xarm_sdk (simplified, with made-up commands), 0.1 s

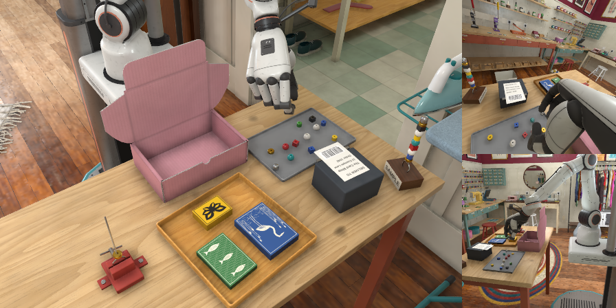R 565 213 138, 27 22 -94, 67 -75 1, 15, tips 25 40 155, 25 92 156, 9 62 105, -14 57 94, -30 56 84. Base. Camera 1176 -416 782, -59 43 -68, 58 81 0
arm.set_servo_cartesian([564.9, 213.4, 138.1, 179.1, -20.7, 42.1])
arm.set_gripper_position(94)
arm.move_thumb(24.6, 40.4, 154.9)
arm.move_index(24.7, 92.1, 156.3)
arm.move_middle(9.2, 61.5, 104.9)
arm.move_ring(-14.0, 56.9, 93.9)
arm.move_little(-30.1, 55.7, 84.3)
base.move(0.0, 0.0, 0.0)

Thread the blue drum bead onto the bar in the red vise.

arm.set_servo_cartesian([550.4, 264.8, 126.4, 180.1, -20.7, 45.2])
arm.move_thumb(24.7, 40.5, 154.9)
arm.move_index(24.7, 91.8, 156.2)
arm.move_middle(9.2, 61.6, 105.1)
arm.move_ring(-14.1, 57.3, 93.3)
arm.move_little(-29.8, 55.6, 84.4)
base.move(-0.1, 0.0, 0.0)
